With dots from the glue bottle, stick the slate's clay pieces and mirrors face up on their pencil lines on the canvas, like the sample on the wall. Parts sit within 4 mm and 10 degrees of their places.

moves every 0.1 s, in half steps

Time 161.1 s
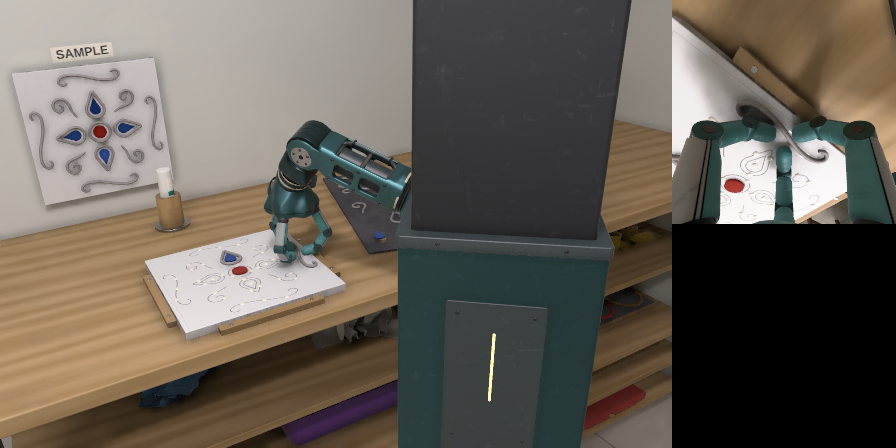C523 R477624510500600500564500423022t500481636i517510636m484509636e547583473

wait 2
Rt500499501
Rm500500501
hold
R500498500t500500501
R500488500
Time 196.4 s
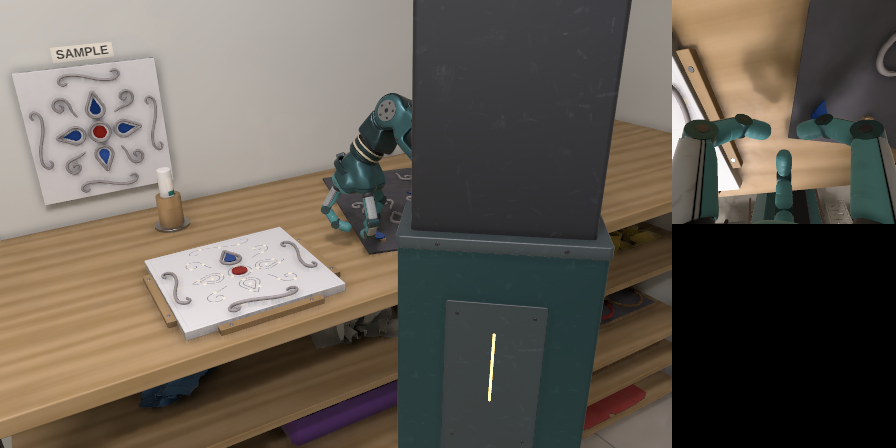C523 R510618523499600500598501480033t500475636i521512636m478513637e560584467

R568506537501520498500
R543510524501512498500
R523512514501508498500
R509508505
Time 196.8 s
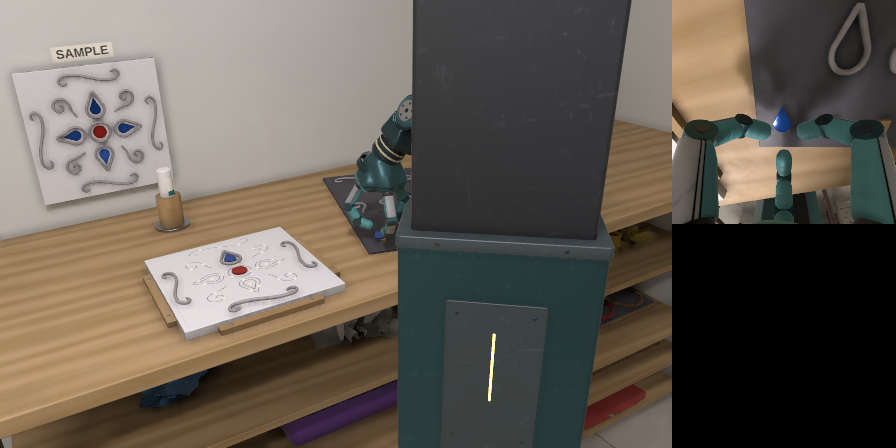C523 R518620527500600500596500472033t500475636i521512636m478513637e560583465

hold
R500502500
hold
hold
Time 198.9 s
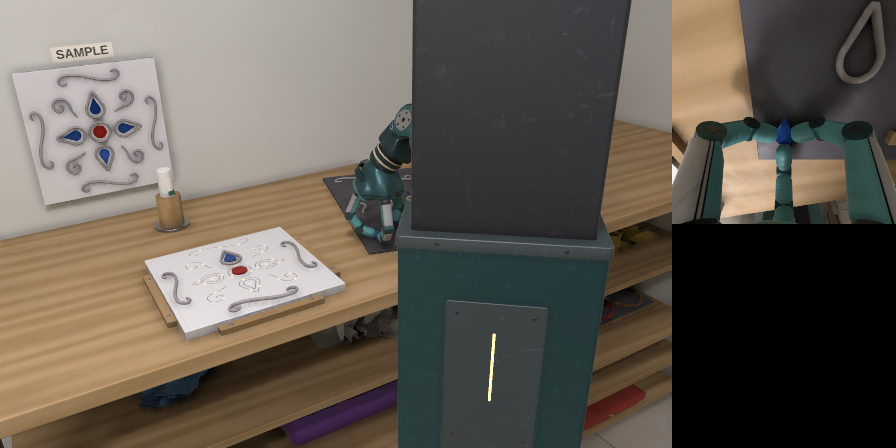C523 R517625529500600500596500472017t500483637i515509637m486508637e560583465

Rt500504500i496498500m500500501
Rt500501498i498499498m502499498
Rt500502497i495497496m505497496
Ri496498496
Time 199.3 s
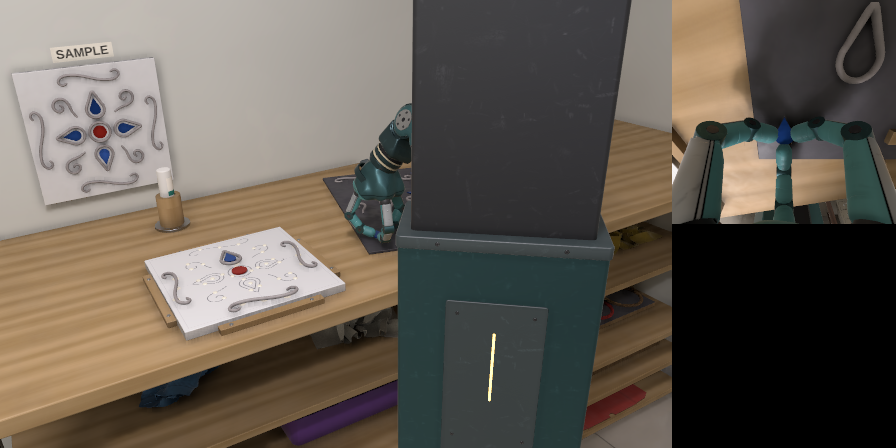C523 R517625529500600500596500472017t500483636i515509637m486508637e560583465

Rt500501499i497498498m504498498
hold
hold
R500488500
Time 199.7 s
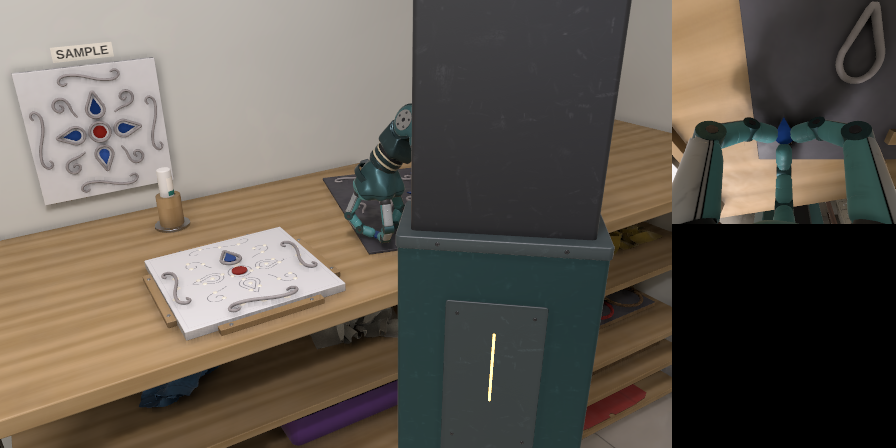C523 R517625528500600500596500472017t500483636i515509637m487508637e560583465

R496476499498496499500
R475470488500480500500
R450472473500460500500
R422480460500436500500
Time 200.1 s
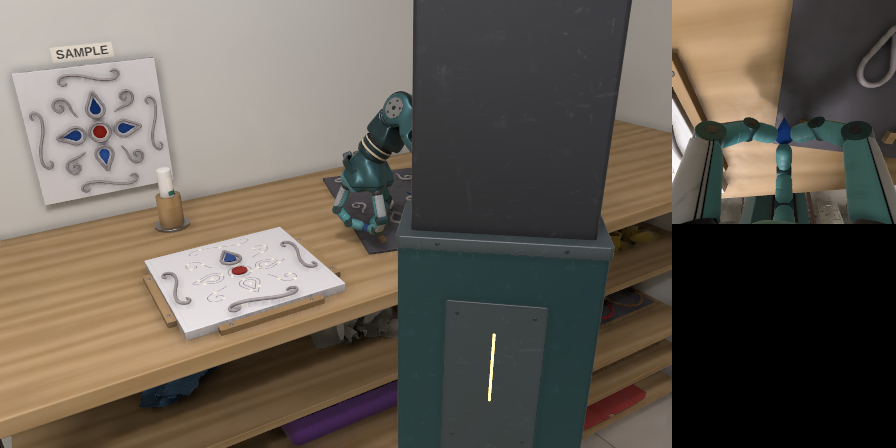C523 R509619525500600500600500493017t500483636i515509637m487508637e559584469

R401492449498420499500
R390498444498414499500i496498497m504498497
R384500442497414501500t500502499
R383500439497416501500i495497497m505497497
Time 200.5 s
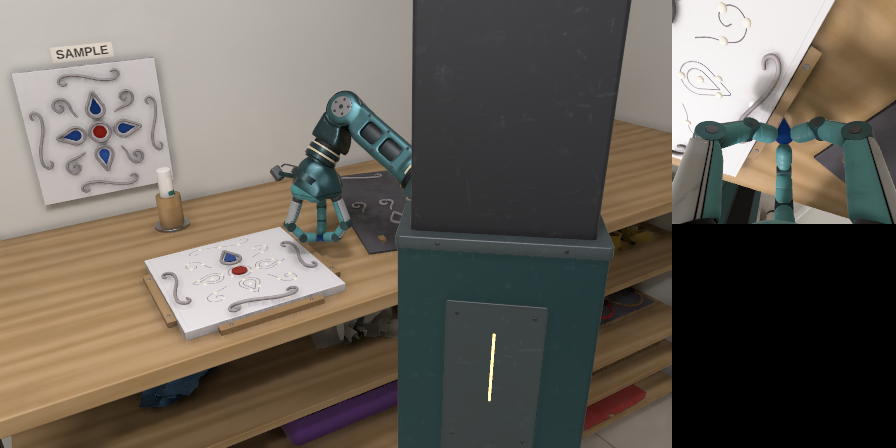C523 R485618513501600500584499554017t500483636i515509636m487508637e548582479

R384500437497418501500
R385500440499422502500
R387500440499426502500
R389500441497430501500
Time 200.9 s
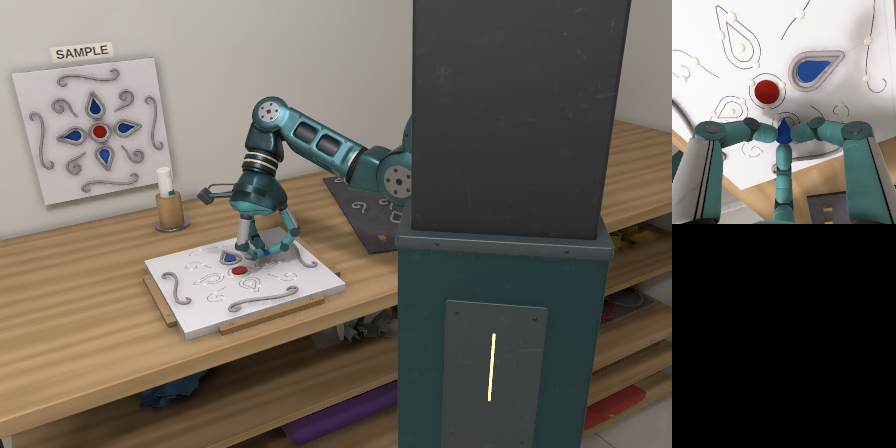C523 R460618500501600501541499591017t500483636i515509637m487508637e528576486

R394502445497436501500
R415506456497450501500
R437510467497462501500
R462516480499478502500
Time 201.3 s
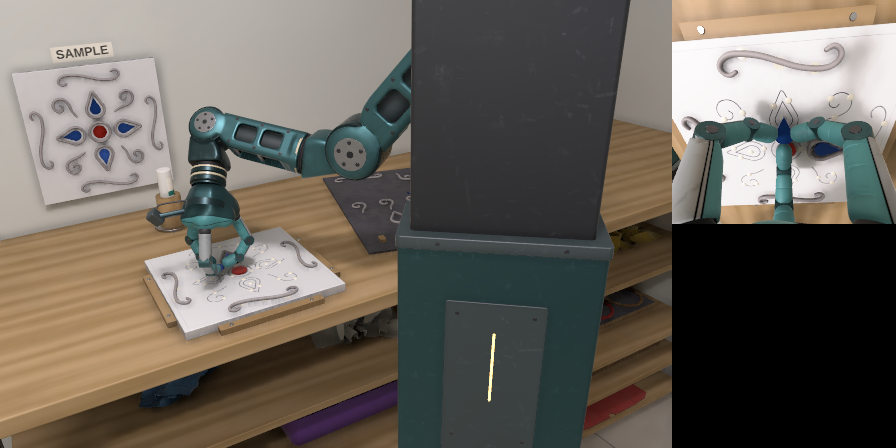C523 R443620491501600500506500600017t500483636i515509637m487508637e508565487

R484516491499490502500
R496510499499496502500i496498497m504497497
Rt500501499i497498498m503498497
hold
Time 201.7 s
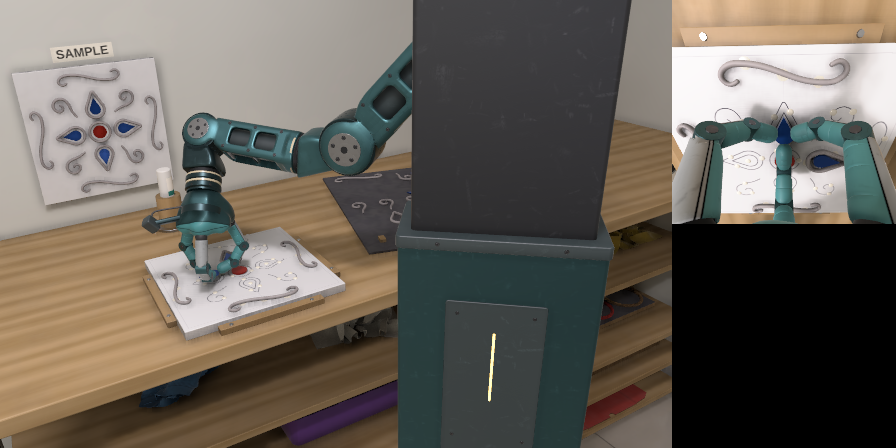C523 R442622490500600500503500600017t500483636i515509637m487508636e505563487

R500500500
Rm503498498
R500506500500502500500
R500512500
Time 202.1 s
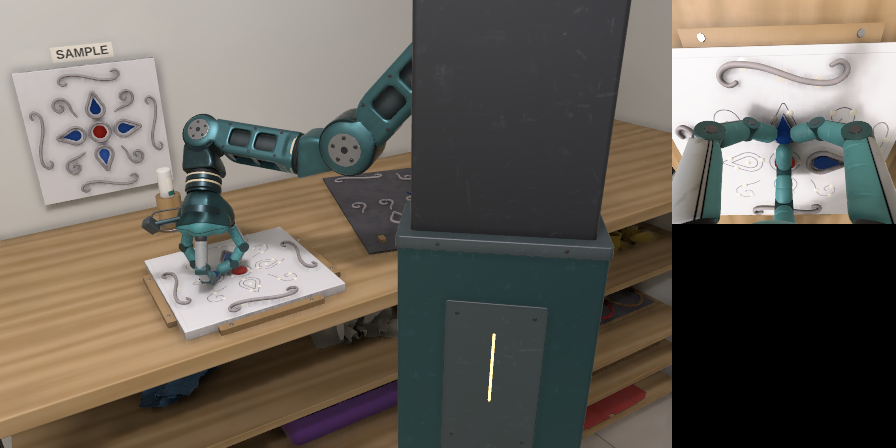C523 R442623490500600500504500600017t500482637i515509637m487507636e505563487

R500514500500502500500
R500510500
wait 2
Rt500503499i497497498
Ri496497497m503497498
Ri496497497m503497498
Ri496497497m503497498
Ri496497497m503497498
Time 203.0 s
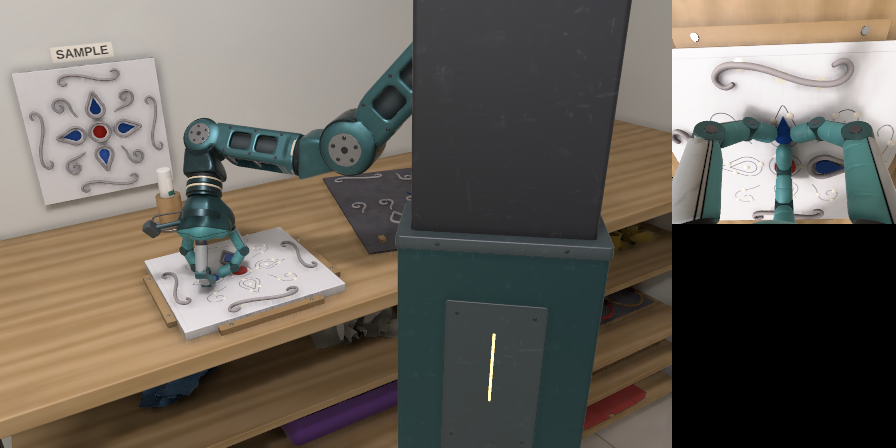C523 R442624490500600500505500600017t500482636i515509636m487507636e505563487

R500500500i496497497m503497498
R500498500
Ri497497497m503497498
Ri497497498m502498499
Ri498497498m502498499
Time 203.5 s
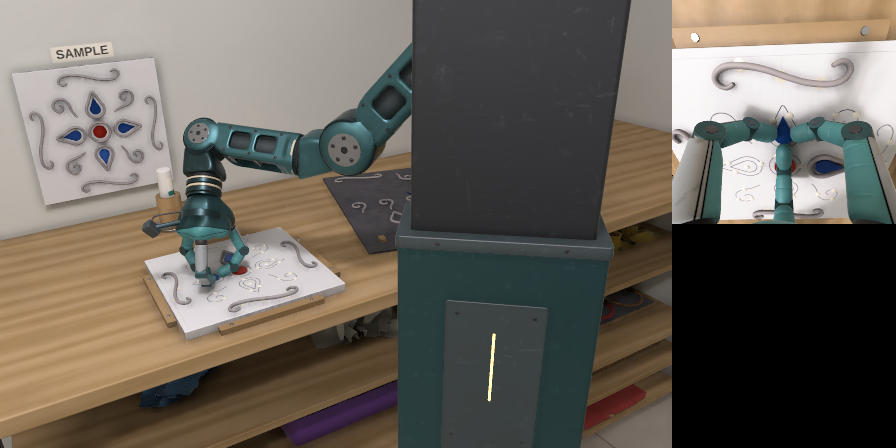C523 R442624490500600500505500600017t500482637i515509636m487507636e505563487

Ri498497498m502498499
Ri498497498m502498499
hold
Ri498497498m502498498
Ri498497498m502498498
Rt500502499i498498499m501498499
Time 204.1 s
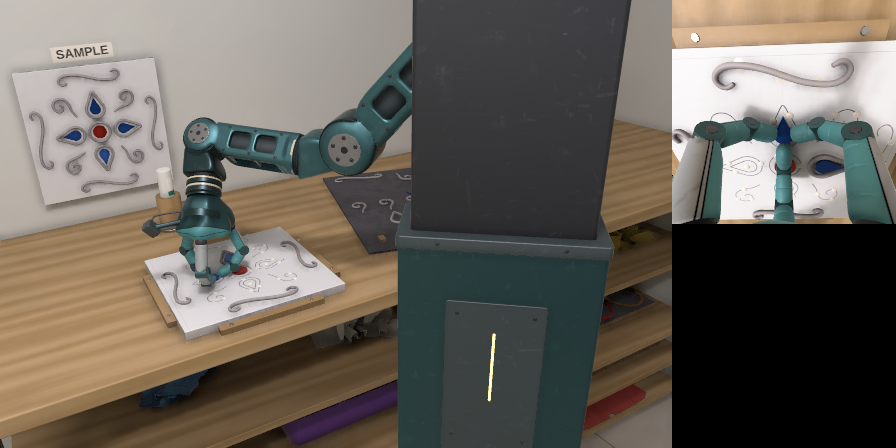C523 R442624490500600500505500600017t500482637i515509636m487507636e505563487

Rt500501500i499499500m500499500
Rt500499500i501500500m499500500
Rt500498500i501501500m499501500
Rt500497500i502501500m498501500
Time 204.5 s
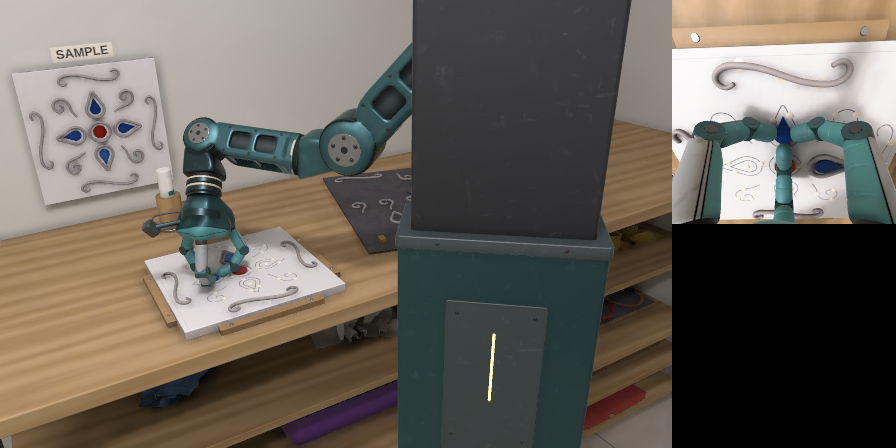C523 R442624490500600500505500600018t500482637i515509636m487508636e505563487

Rt500494500i505503500m493504500
Rt500490500i510506500m489506500
Rt500489500i511506500m488507500
hold
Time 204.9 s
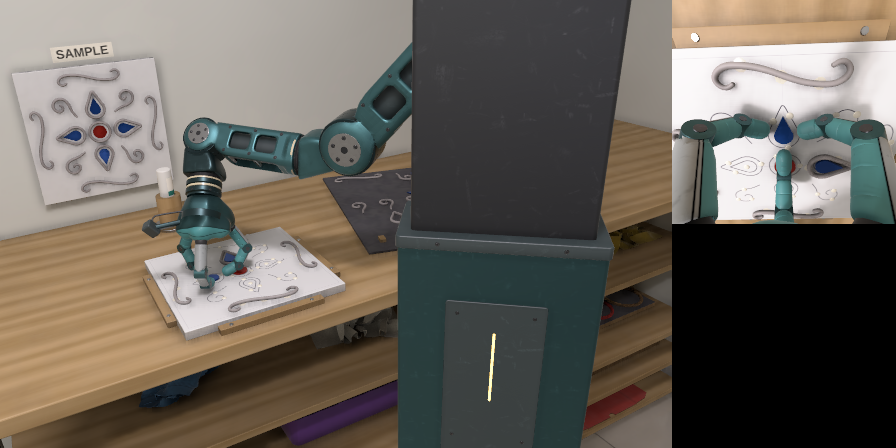C523 R442624490500600500505500600038t500472637i524514636m478513636e505563487

hold
Rm496502501
Rm496502501
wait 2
R502498501m497502502
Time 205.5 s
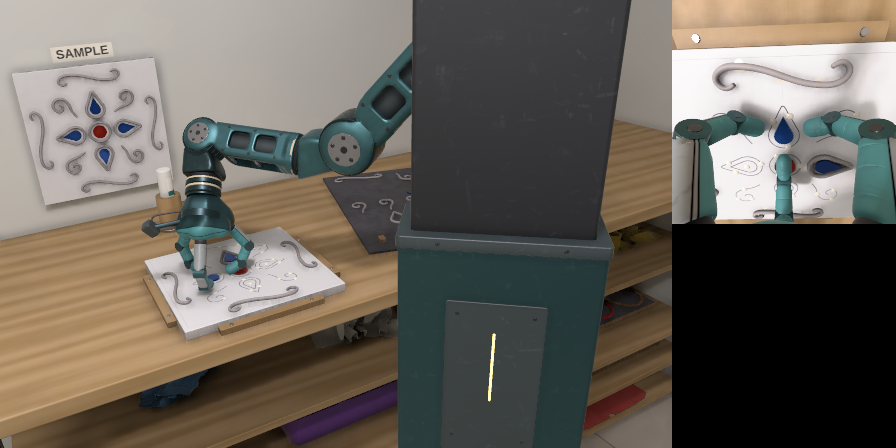C523 R442624490500600500505500600047t500468637i528516637m473516636e505563487

R502490501
R505480504500502500500
R524478516500514500500m500500499
R549482530500528500500t500500499m502499499
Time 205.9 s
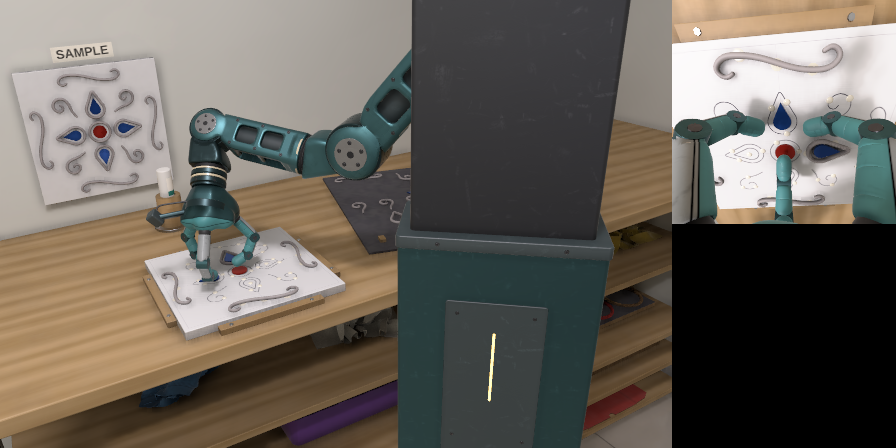C523 R445620493500600500512500599049t500468637i528516637m471517637e508565487

R574488545500542500500
R593494557500552500500
R603500565500560500500
R605500565501566498500
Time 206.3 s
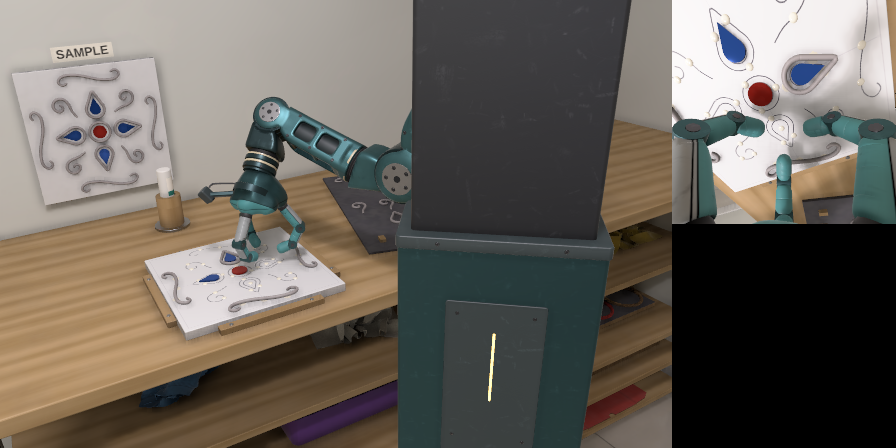C523 R466619505500600500551500586048t500468636i528516637m472516636e527576487

R605500565501568498500
R605500565501570498500
R605500565501574498500
R604500567503576499500
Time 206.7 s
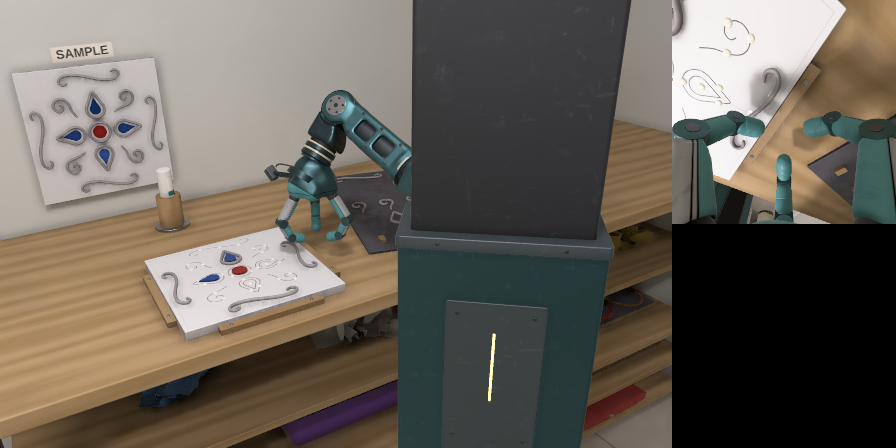C523 R489619519500600499588501547048t500468636i528516637m472516636e545582482

R604502567503578499500
R606502568503580499500
R606500568501582498500
R604500567501582498500
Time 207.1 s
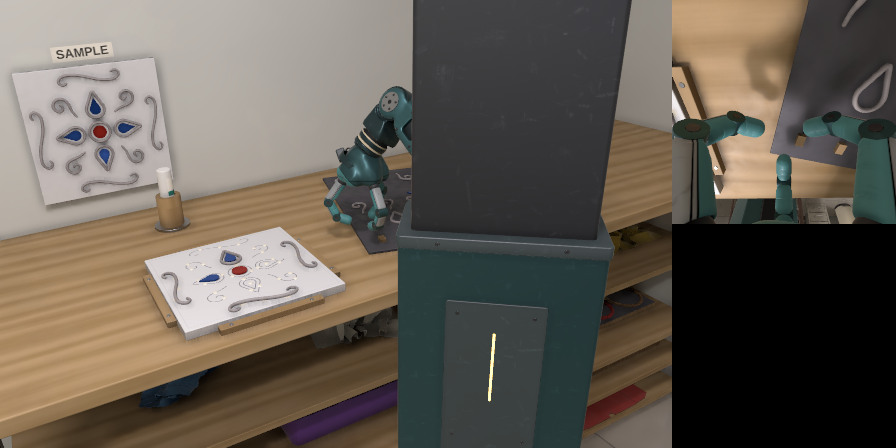C523 R512618533499600499599501487048t500468636i528516637m472516636e555583475

R604502567503582499500
R606502568503582497500
R608500570501582496500
R604500569501580498500
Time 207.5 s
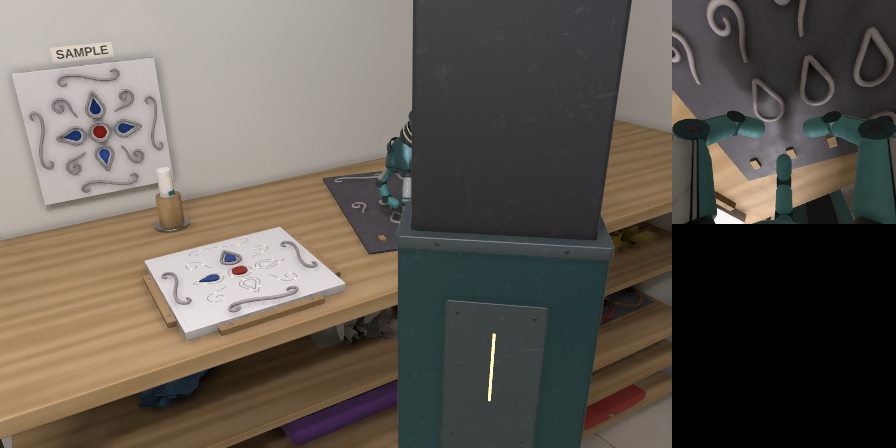C523 R536619547499600499573500432048t500468636i528516637m472516636e557583474

R602502569501576498500
R597502565501572496500
R582506554501558496500
R564512542501544496500
